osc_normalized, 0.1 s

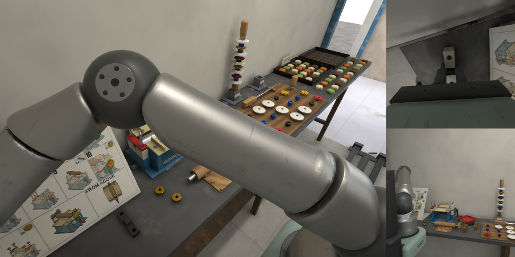R 407 475 21, 0 0 -100, 98 -19 0, 19. Base. Camera 111 284 569, 55 -56 -62, -70 -72 2

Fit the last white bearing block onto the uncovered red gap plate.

[0.000, 0.000, 0.015, 0.000, 0.000, 0.000, 0.99, 0.000, 0.000, 0.000]
